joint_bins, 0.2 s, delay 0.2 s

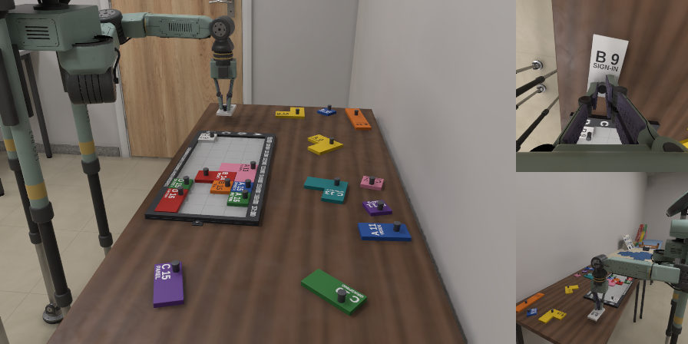R joints -110 103 85 113 76 89 -102, 502 352 69, 0 0 -100, 99 14 0, 12. Torso joints 547. Base. Camera 764 -1048 517, -9 89 -44, 99 11 1

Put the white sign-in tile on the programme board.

131 125 121 138 128 133 158 0 127 128 128 128
